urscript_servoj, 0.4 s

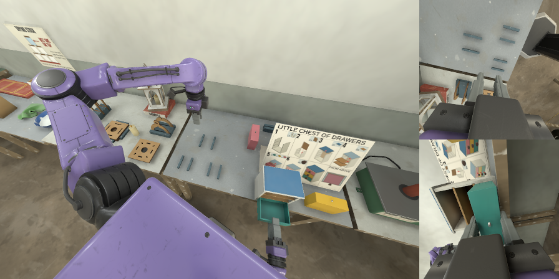R joints 143 145 -29 101 46 -46 -99, 324 -166 33, 92 39 -3, -3 -1 -100, 45. L joints 137 71 47 117 -44 -104 4, 438 319 327, 1 0 -100, -93 -37 -1, 24. Torso joints 826. Base. Camera 110 40 772, 48 32 -81, 55 -83 0
servoj([2.4891, 2.5311, -0.5105, 1.7581, 0.8020, -0.7976, -1.7244]) # right
rq_move(133) # right
servoj([2.3895, 1.2425, 0.8261, 2.0466, -0.7757, -1.8089, 0.0743]) # left
rq_move(191) # left
set_torso([0.826])
set_base([0.000, 0.000, 0.0000])

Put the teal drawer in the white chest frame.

servoj([2.5073, 2.5301, -0.5218, 1.7569, 0.8161, -0.7888, -1.7396]) # right
rq_move(173) # right
set_base([0.000, 0.000, -0.0004])
